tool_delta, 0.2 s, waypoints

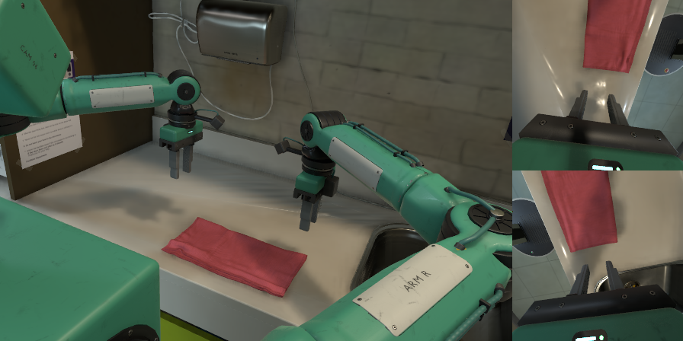R 152 458 755, -1 100 -1, 48 1 88, 32. L -151 441 923, -1 100 -2, -47 -3 -88, 38. Camera 606, 4 42 91, 100 -8 0

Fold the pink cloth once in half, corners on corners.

R502500500500500500500 L500500500500500500500
